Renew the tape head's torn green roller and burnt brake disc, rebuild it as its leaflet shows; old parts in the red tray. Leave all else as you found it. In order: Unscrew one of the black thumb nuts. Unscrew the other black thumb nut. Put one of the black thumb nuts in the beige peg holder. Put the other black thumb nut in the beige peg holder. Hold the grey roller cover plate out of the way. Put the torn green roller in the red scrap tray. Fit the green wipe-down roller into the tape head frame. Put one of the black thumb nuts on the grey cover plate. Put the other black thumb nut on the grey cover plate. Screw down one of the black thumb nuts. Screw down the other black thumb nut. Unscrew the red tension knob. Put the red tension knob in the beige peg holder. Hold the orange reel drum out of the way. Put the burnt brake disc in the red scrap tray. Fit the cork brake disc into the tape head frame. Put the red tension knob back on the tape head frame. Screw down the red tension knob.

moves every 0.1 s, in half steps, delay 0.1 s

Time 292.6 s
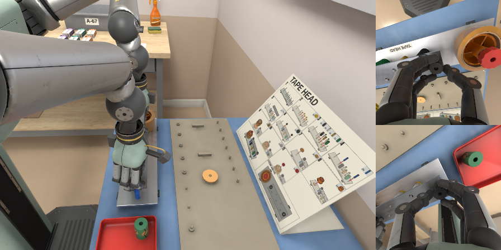C539 R478620341499600500463500407024t500482644i523507643m500523647r477510643e464516274 L472620395500600500530500596024t500517644i523492643m500476647r477491643e451518459

R495498493500610500500 L491498498501606498500e495482491
R494498495500610500500t500516494i500501501 L491498498501606498500t500485494i500499501m500518495r500499500e494480488
R494498495500610500500t500515494i500502501m500485496r500501500 L490498500501604498500t500486495e494482488
R493498497500608500500t500514495 L490500500501604498500m500517496r500499501e496484489
R491498498500610500500m500486496r500502501 L490500502501606498500t500486495m500516496r500499501e494484488
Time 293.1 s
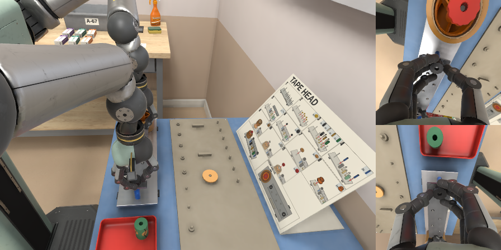C539 R478620340500600500401500483024t500482644i523507643m500523647r477509643e465519273 L472620394500600500596500530024t500518644i523492643m500477647r477491643e450513457

R491498498500608500500t500513495i500501501 L492500504501606498500t500487495i500498501m500515496r500499501e494484488
R493498499500590500500i500501501m500487497 L492500504501604498500t500488496m500512497r500498501e496486489
R494498501499576502500t500513495i500501500 L493500505501604498500t500489496i500497501e496486489
R493498502499568502500t500512495i500501500m500488496r500501500 L492500506501588498500t500490497r500498501e495488491
R493498502500568500500t500511496 L495500506501574498500t500490496r500498500e496490492
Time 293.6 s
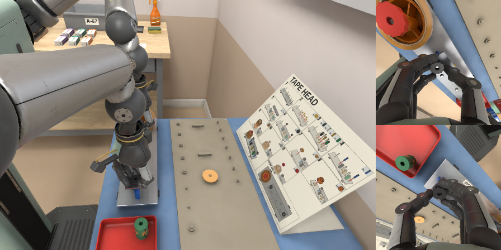C539 R478620340500600500425500567024t500481645i523509644m500523647r477511644e466521272 L471620394500600500578500437024t500519645i523490644m500477647r477490645e448508453

R493498502500568500500i500502500m500488496 L495500506500566500500t500491496i500498500e496492492
R493498502500568500500 L495500506500564500500m500511497
R495498503500566500500t500512495i500501500m500487496e502504501 L498500506501564498500t500490496i500499500
R495498503500564500500t500513495i500499500 L498500506501562498500t500486495i500502500m500512497r500501500
R497498503500490500500t500514495m500486496r500499500 L497498503500488500500t500484494i500503499m500513496r500503499
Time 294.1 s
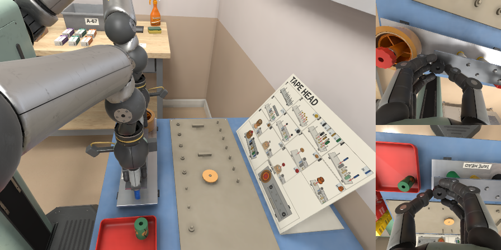C539 R478620339500600500479500598024t500481645i523510644m500523647r477511644e466523271 L471620394500600500524500403025t500521645i523488645m500478647r477488645e446505451

R497498503500462500500
R497498503i500498500m500485496 Lt500484494m500514495
hold
hold
Rt500512496i500501500m500485496 L496500505500526500500t500485494
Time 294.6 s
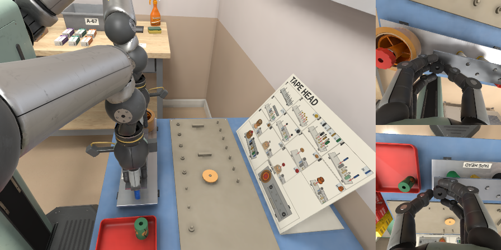C539 R478620339500600500475500597024t500482645i523508644m500523647r477511644e466523271 L471620394500600500529500404024t500519645i523490644m500478647r477490644e447506451

Rt500511496m500487496r500501500 L496500505498554499500e495488491
Rt500510497m500488497r500501501 L496498505500564497500t500487495m500514496r500499500
Rt500509497i500502501m500487497 L499498504501566498500
Rr500501501 L499498504500566500500
Rt500509497r500501500 L497498503498564499500
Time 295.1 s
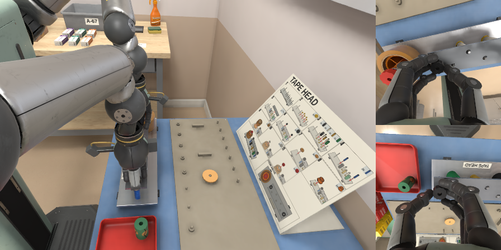C539 R478620339500600500475500597024t500481645i523510644m500523647r477512645e466523271 L471620394500600500479500402024t500519645i523490644m500477647r477490644e446503449

Rt500508497m500490497 L496500505498548499500
Rm500489497 L497498503500476500500
Rm500488496
hold
hold
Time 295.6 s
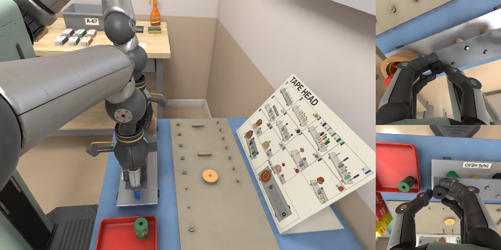C539 R478620340500600500475500597024t500481645i523510645m500523647r477512645e466523271 L471620394500600500471500404024t500519645i523490644m500477647r477489644e446503449

Rm500490497
Rt500504499m500495499 Lt500493498m500508498
Rt500501500m500499500 Lt500501500m500501500
Rt500499500m500501500r500501500 Li500499500m500499500r500499500
Ri500501500
R499492502t500499500i500502500m500501500r500502500 L499494502t500500499i500498500m500499500r500498500
R497482500t500499500i500503500m500501500r500502500e493484502 L499482502t500501500i500498500m500499500r500498500
R497470503500494500500t500495499i500506500m500504499r500506500e486466504 L497468503500504500500t500504500i500494501m500495500r500494501
R495460503500484500500t500492499i500513501m500507499r500511501e483460505 L495458506500510500500t500509500i500487502m500493500r500488502
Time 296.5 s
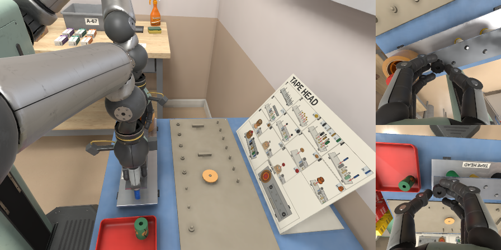C539 R478619340500600500474500597028t500479645i523512645m500525647r477514645e465522271 L471618394500600500471500404029t500522645i523489644m500476647r477488644e445502450

R490458515500462500500i500513501r500511501e489466514 L494456526500522500500t500511500i500483502m500491499r500484502
R485462534498434499500t500495500i500510501m500503500r500509501e499468530 L492466561501538498500i500485502r500486502
R481470546498424499500i500506501m500499500r500505501e504474542 L489480586501550498500i500490501m500497499e458490564
R481480549498430499500m500497500e509478543 L489494596500554500500m500501500r500495501e468520587
R485492534500450500500e508488532 L489504586500546500500e479536583
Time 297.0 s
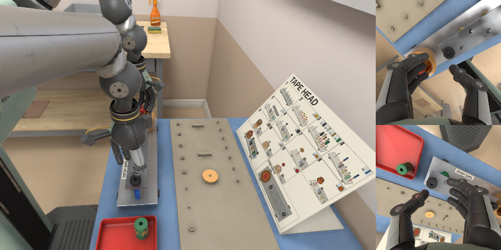C539 R475609345500600500436500577041t500471645i523526646m500530647r477526646e463512277 L470609405500600500447500415048t500532645i523471646m500467647r477471646e435496459

R493498515 L491508565501536498500e481524555
R497498500500496500500 L494504536503522500500i500499500r500499500
L494500511502510501500
hold
L498498499
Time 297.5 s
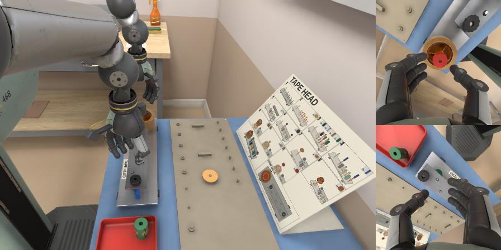C539 R474608350500600500421501561039t500471645i523527647m500528647r477527646e464510281 L468610420500600500425500434047t500533645i523469646m500468647r477469647e430501473

hold
hold
L498514496501522498500
L496530492501544498500
L495534493501548498500
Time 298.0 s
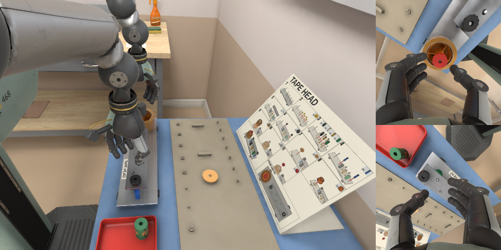C539 R474608350500600500421500561039t500471645i523527647m500528647r477527646e464510281 L468611419500600500421500439047t500533645i523469646m500468647r477469647e431501472

L497526497500540500500
L498514499500524500500
hold
hold
L497498500
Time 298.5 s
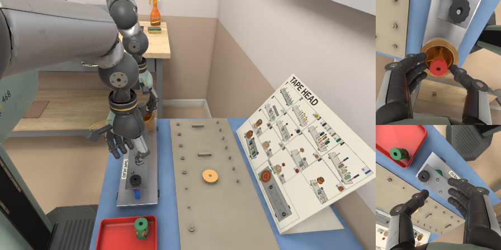C539 R474608350500600500421500561039t500471645i523527647m500528647r477527646e464510281 L468618418500600501407500464047t500533645i523469646m500468647r477469647e435504471

Lt500498500i500501500m500502500r500502500
Lt500495500i500505500m500505500r500506500
L497500500498498499500m500505500
L497498500498496499500t500495500m500505500r500506500
L497498500500494500500t500495500i500504500m500505500r500506500
L498498499500494500500t500495500i500504500m500505500r500504500
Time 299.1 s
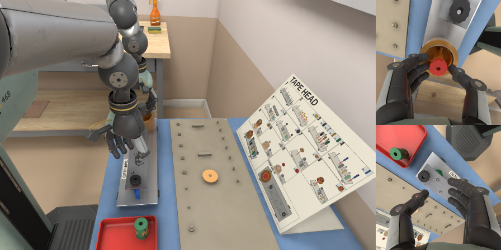C539 R474608350500600500421500561039t500471645i523527647m500528647r477527646e464510281 L467618419500600500407500463038t500529645i523473646m500473647r477474647e434504472

L498500499500486500500t500496500i500504500
L498498499500448500500t500494498i500501500m500504499r500503499
L498498499500406500500t500484494i500506498m500509497r500508497e510530519
L497498500499386502500t500477491i500509497m500513496r500511496
L499498502499382502500t500480492r500508497
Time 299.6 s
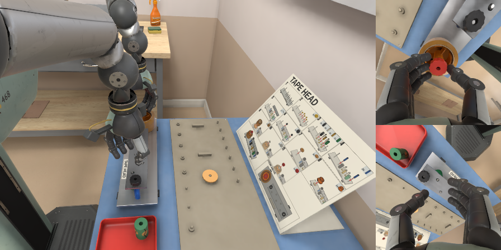C539 R474608350500600500421500561039t500471645i523527647m500528647r477527646e464510281 L467617418500600500429501430032t500525645i523477646m500475647r477480646e435507473

L500498503500382500500t500482494i500505499m500514496r500505499
L500498503500380500500t500485495i500501501m500513497r500501501e503510505
L499498504499382502500t500487496i500499501m500511497r500499501
L499498504499380502500t500489497i500497501m500510498r500498501
L496498505500380500500t500492498i500496501m500509498r500497501e505512507
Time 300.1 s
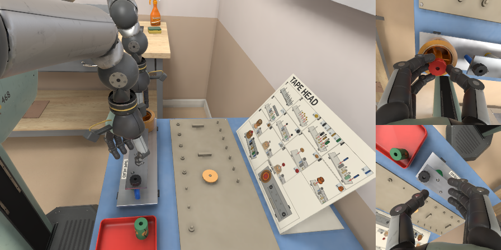C539 R474608350500600500421500561039t500471645i523527647m500528647r477527646e463510281 L467618418500600500530500405031t500523644i523485645m500474647r477487644e436512476

L496498505500382500500t500493498i500496501m500507498r500496501
L496498505499382502500t500494499i500497501m500507499
L497498503499382502500t500495499i500497501r500497501e502512504
L496498502500382500500t500494498i500498500
L496498502500380500500m500507498
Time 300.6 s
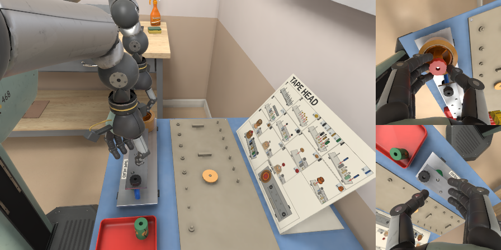C539 R474608350500600500421500561039t500471645i523527647m500528647r477527646e464510281 L468617418500600500599500484033t500525645i523480646m500474647r477483645e437515479

L496498502499382502500e505510504
L496498502499382502500e501496498
L496498502499382502500t500492498i500501500m500508498r500501500
L494498501499382502500t500491498i500502500m500509498e502506501
L496498499499380502500t500491497r500502499
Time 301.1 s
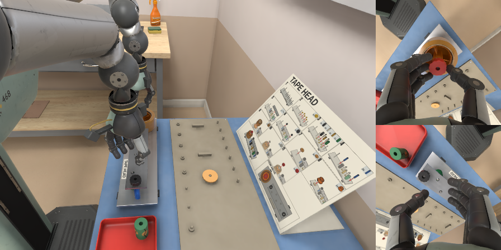C539 R474608350500600500421500561039t500471645i523527647m500528647r477527646e464510281 L468617419500600500559500581032t500525645i523479646m500474647r477482646e438517479

L496498499499382502500i500502500m500510498
L496498499499382502500t500492498i500501500m500509498e503512503
L497498497500382500500t500493498m500508498
L497498497500382500500t500494499i500499500r500499501e504508501
L498498499499380502500t500495499
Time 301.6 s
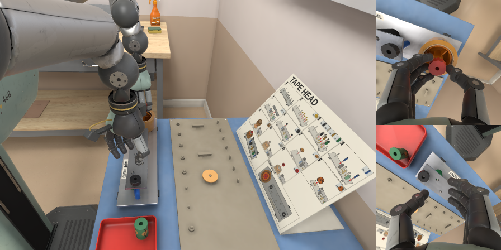C539 R474608350500600500421500561039t500471645i523527647m500528647r477527646e463510281 L467617419500600500453500589032t500524645i523481645m500474647r477484645e438520480

L498498499499382502500
L498498499500390500500i500499500m500507498r500499500e504508501
L500498500500430500500t500496499
L500498500500476500500i500498501
Lr500499500
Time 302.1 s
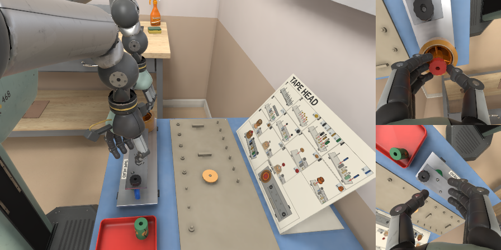C539 R474608350500600500421500561039t500471645i523527647m500528647r477527646e464510281 L467617419500600500401500515032t500524645i523480646m500474647r477483646e439522481

Lt500494498i500499500m500507498
Lt500495499m500506499r500501500
Lt500498500m500502500r500501500
L498498499500510500500t500501500m500499500r500500499
L498498499501552498500i500499500r500499500
L497500500500596497500t500501500m500499500r500498500e498492496
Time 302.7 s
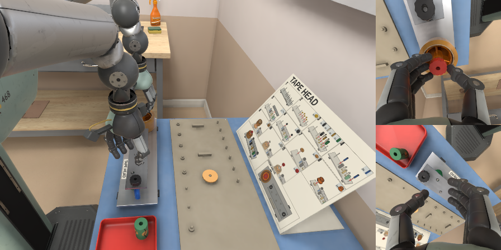C539 R474608350500600500421500561039t500471645i523527647m500528647r477527646e464510281 L467617418500600500402500519035t500526645i523479646m500474647r477483645e439522481

L497500500501616498500t500501500i500498501m500498500r500497501
L498498499500620500500t500503500i500496501m500497500r500496501
R497500500 L497498497500620500500t500504500i500494501m500495500r500492501e499490492
L497498500501620498500i500495500m500498499r500492500
L497498500501620498500m500500499r500493500
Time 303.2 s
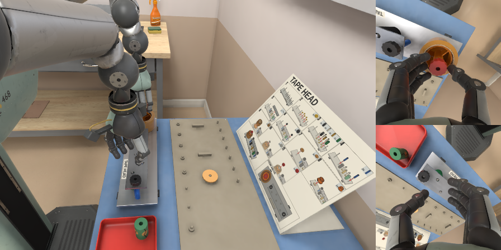C539 R474608350500600500421500561039t500471645i523527647m500528647r477527646e464510281 L467617419500600500470500595042t500529646i523474647m500470647r477477646e438519480

L498500499501618498500e499488494
L498500499501616498500t500500499i500499500m500501500
L498498499501618498500
L497498500501618498500e498488493
L497498500501620498500
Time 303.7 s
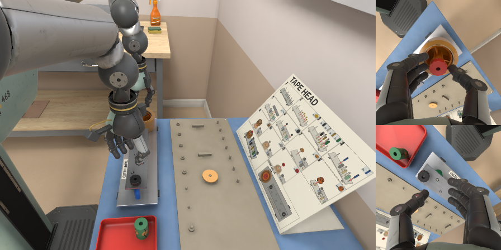C539 R474608350500600500421500561039t500471645i523527647m500528647r477527646e464510281 L468617418500600500572500570042t500530645i523472647m500471646r477472646e438517479

L497498500501620498500
L497500500503620500500e499488492
L498498499503620500500
L498498496500618500500e498486490
L498498499500618500500
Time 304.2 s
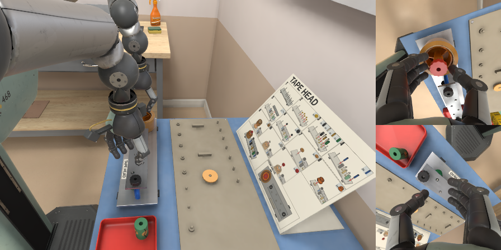C539 R474608350500600500421500561039t500471645i523527647m500528647r477527646e464510281 L467617419500600501594500466042t500530645i523472647m500471646r477472646e437513477

L497498500501620498500
L497498500501618498500e498486490
L497500500501620498500
L498498499500618500500
L498498499500618500500e498486490
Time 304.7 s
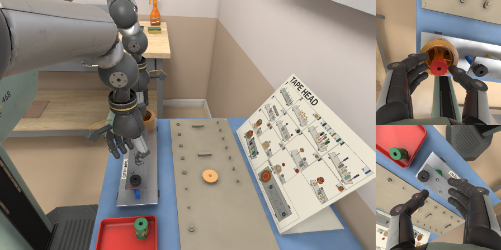C539 R474608350500600500421500561039t500471645i523527647m500528647r477527646e464510281 L467617419500600501511501401042t500530645i523472647m500471646r477472646e436509475

L498498499501618498500
L497500500501618498500
L497498500500618500500e498488490
L497498500500612500500
L498498499500570500500
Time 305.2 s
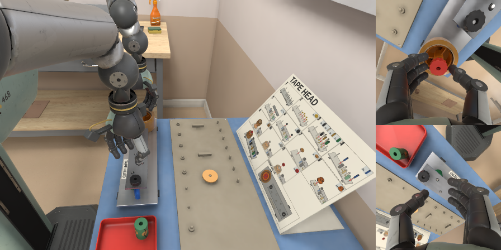C539 R474608350500600500421500561039t500471645i523527647m500528647r477527646e464510281 L467617419500600500416500446042t500530645i523472647m500471646r477472646e435506473

hold
hold
hold
Lt500497500i500503500m500503500r500503500
L497500500500496497500t500496500i500505500m500505500r500504500
L497500500498494499500t500496500r500504500
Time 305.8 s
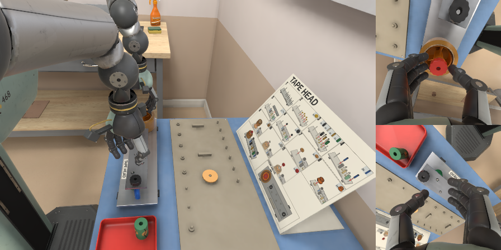C539 R474608350500600500421500561039t500471645i523527647m500528647r477527646e464510281 L468617419500600500407500464040t500529645i523473647m500472646r477473646e435505472

L497498500500486500500t500496500i500504500m500505500r500504500
L498498499500446500500t500500501i500499500m500501500r500499500
L498498499500404500500t500489497i500505499m500506499r500505499e506508502
L498498499499384502500t500477491i500511496m500512496r500510497
L497498500499384502500t500471487i500515495m500516495r500514496
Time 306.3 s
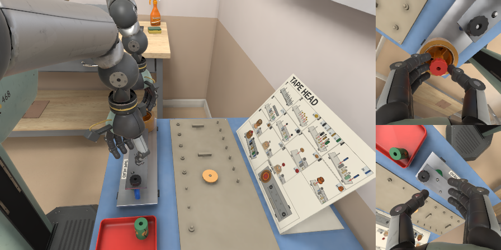C539 R474608350500600500421500561039t500471645i523527647m500528647r477527646e464510281 L467617418500600500436500423033t500526645i523478646m500475647r477477646e435506473

L499498502500380500500t500475489i500510497m500515495r500510497e504514508
L499498504500380500500t500478491i500506499m500518495
L499496504499382502500t500482493i500501500m500515496r500501500e504512508
L498496506499380502500t500485495i500500501m500513497r500499501
L496498505500380500500t500487496i500498501m500512497r500498501
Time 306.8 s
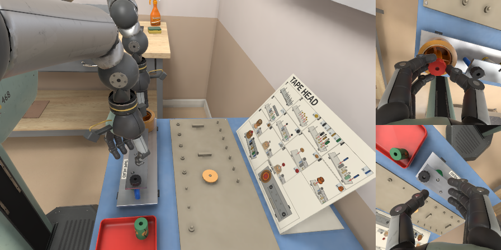C539 R474608350500600500421500561039t500471645i523527647m500528647r477527646e464510281 L468617418500600500539500408031t500523644i523487644m500474647r477487643e436510475

L496498505500380500500t500488496i500498501r500497501e501512508
L495498503497382500500t500490497i500497501m500510498r500497501
L495498503499380502500t500491498i500497501r500497501
L495498503499380502500t500492498e505512507
L495498503500382500500t500492498m500509498
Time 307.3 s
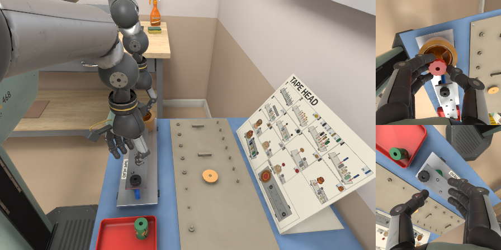C539 R474608350500600500421500561039t500471645i523527647m500528647r477527646e464510281 L468617418500600500600500495032t500524645i523484645m500474647r477483645e437514478

L494498501500380500500
L494498501499380502500t500493498i500499500r500499500e503512505
L494498501499382502500
L494498501499382502500m500508498
L496498499499382502500e503512503
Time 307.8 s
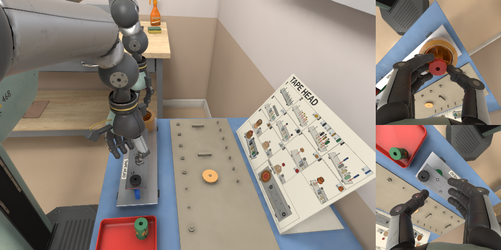C539 R474608350500600500421500561039t500471645i523527647m500528647r477527646e464510281 L468617419500600500549500587033t500525645i523483645m500474647r477482645e437516479

L496498499499382502500
L496498499500382500500e504510501
L497498500500382500500t500491497i500501500m500510498r500501500
L498498499499380502500e505512504
L498498499499380502500
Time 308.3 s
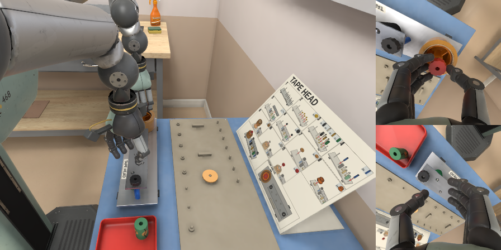C539 R474608350500600500421500561039t500471645i523527647m500528647r477527646e464510281 L467617419500600500443500582033t500524645i523483645m500474647r477482645e438520480

L498498499500382500500e503508503
L498498499500390500500
L500498500500432500500
L500498500500476500500t500493498i500499500r500499500
hold
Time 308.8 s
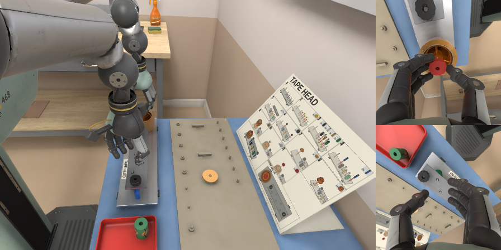C539 R474608350500600500421500561039t500471645i523527647m500528647r477527646e464510281 L467617419500600500401500511032t500524645i523484645m500474647r477483645e439522481

hold
Lt500494498m500507498
L500498500500512500500t500498499m500502499
L500498500500554500500t500501500m500499500e498492499
L500498500501596498500
L497498500501616498500i500499500m500499500r500499500
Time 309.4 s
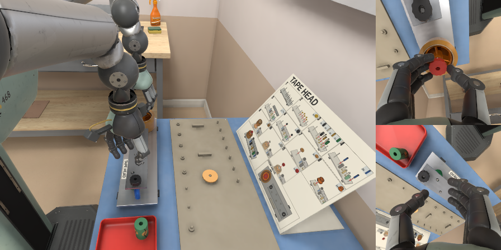C539 R474608350500600500421500561039t500471645i523527647m500528647r477527646e464510281 L467617418500600500404500527034t500526645i523483645m500474647r477482645e439522481

L497498500500618500500t500501500i500498500m500498500r500498500e498490496
L498500499500620500500t500503500i500496500m500497500r500496500
L498498499501620498500t500504500i500495500m500495500r500495500e499488494
L497498500501618498500m500497500
L497498497501620498500i500494501m500500499r500495501e498486493
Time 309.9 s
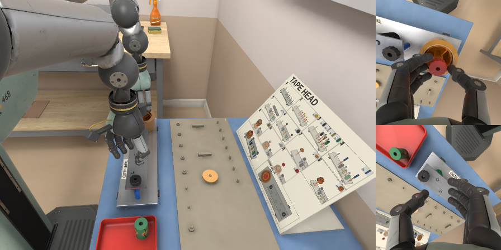C539 R474608350500600500421500561039t500471645i523527647m500528647r477527646e464510281 L468617419500600500480500598040t500528645i523480645m500470647r477479645e438519480

L497500497501620498500i500494501m500502500r500495501
L497498500501618498500
L497498500500618500500i500497501r500497501e498488493
L497500500500618500500m500501500
L498498499501618498500i500499500
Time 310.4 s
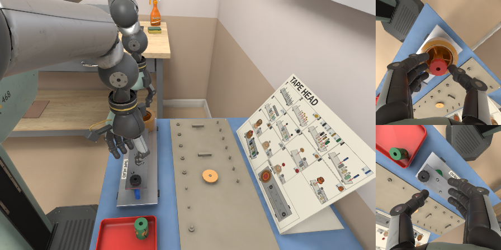C539 R474608350500600500421500561039t500471645i523527647m500528647r477527646e464510281 L467617419500600500580500560042t500530645i523473646m500471647r477473646e437516479

L498498499501620498500i500499500e499486489
L498498499501620498500
L498498499501618498500
L497500500501620498500e499488492
L497500500501620498500
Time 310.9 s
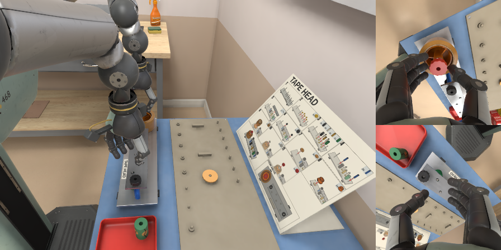C539 R474608350500600500421500561039t500471645i523527647m500528647r477527646e464510281 L467617418500600500590500456042t500530645i523472646m500471647r477472647e436512477

L497498500501618498500
L498498499501620498500e498486490
L498498499500620500500
L497498500500620500500
L497498500501620498500e498486490
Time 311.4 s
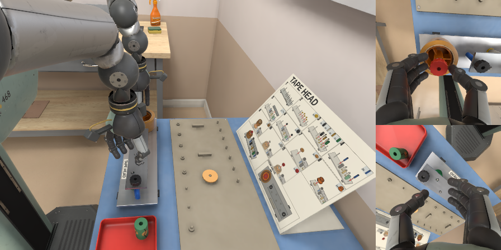C539 R474608350500600500421500561039t500471645i523527647m500528647r477527646e464510281 L467617419500600500500500400042t500530645i523472646m500471647r477472647e435509475

L497500500501620498500
L498498499501618498500
L498498499500610500500e497486487
L497498500500568500500
L498498499500526500500
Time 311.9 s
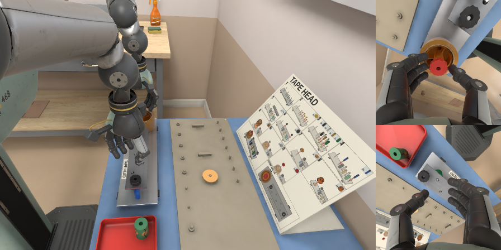C539 R474608350500600500421500561039t500471645i523527647m500528647r477527646e464510281 L467617419500600500411500454042t500530645i523472646m500471647r477472647e434505472

hold
hold
L497500500500498500500t500498500i500502500m500502500r500502500
L497498500500496500500t500495500i500505500m500506500r500505500
L497498500500494500500r500505500
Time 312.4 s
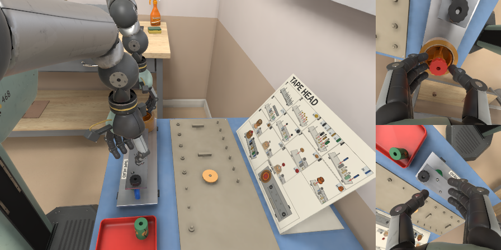C539 R474608350500600500421500561039t500471645i523527647m500528647r477527646e464510281 L467617419500600500406500465041t500530645i523472646m500471647r477472647e434504472

L498498499500484500500t500495500i500505500m500506500r500505500
L498498499500446500500t500495499i500502500m500504499
L498498499500406500500t500483494i500507498m500510497r500507498
L498500499498384499500t500473489i500512496m500515495r500512496e504514508
L500498500500380500500t500476490i500510496r500510496
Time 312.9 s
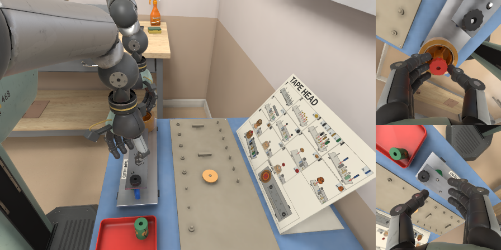C539 R474608350500600500421500561039t500471645i523527647m500528647r477527646e464510281 L467617418500600500427500431033t500526645i523478646m500475647r477479646e435506473

L500498503500382500500t500478492i500507498m500516495r500507498
L502498504500380500500t500483494i500502500m500515496r500501500e505514509
L499498504499380502500t500485495i500500501m500513497r500498501
L498498506499380502500t500488496i500499501m500512497r500497501e502512510
L498498506500382500500t500490497i500498501m500511498r500497502
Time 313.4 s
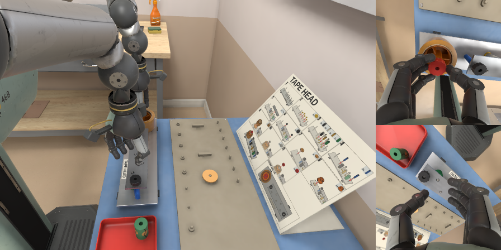C539 R474608350500600500421500561039t500471645i523527647m500528647r477527646e464510281 L468617418500600500530500405032t500523644i523485644m500474647r477487643e436510475

L496498505500380500500t500491498m500510498r500496502
L496498505499382502500t500492498i500498501r500497501e501512508
L495498503499382502500t500493498i500498500m500509498
L495498503500382500500t500494498i500497500m500508498r500498500
L495498503500380500500r500498500e505512507
